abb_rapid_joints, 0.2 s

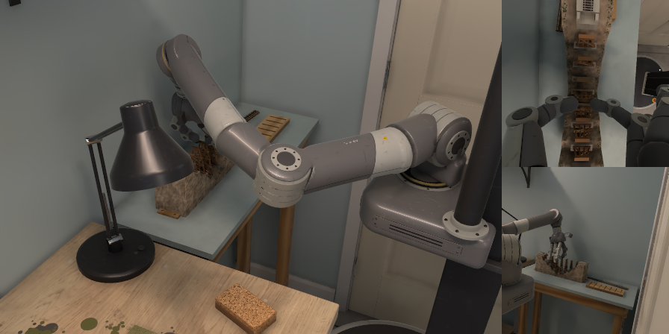R joints -62 94 -110 91 34 125 98, 623 100 981, 0 -31 -95, -99 -10 4, 18, tips 0 -24 158, 30 121 160, 0 18 160, -30 118 163. Torso joints 743. Base. Camera -121 1131 1686, 43 -74 -52, -86 -51 3
MoveAbsJ [-61.7,94.0,-109.5,90.7,33.6,125.4,97.7], vmax, fine, tool0;
g_MoveTo 18.2;
Set_thumb [0.0,-23.8,157.9];
Set_index [30.3,121.3,159.7];
Set_middle [0.0,17.6,160.4];
Set_ring [-30.3,117.5,163.2];
Set_torso [743.3];
Set_base [0.0,0.0,0.0];

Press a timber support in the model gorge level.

MoveAbsJ [-61.7,94.0,-109.5,90.4,33.5,125.5,97.9], vmax, fine, tool0;
g_MoveTo 3.1;
Set_thumb [0.0,-18.8,156.1];
Set_index [30.3,113.4,165.6];
Set_middle [0.0,10.7,157.6];
Set_ring [-30.3,111.5,167.6];
Set_base [-0.2,0.0,0.0];
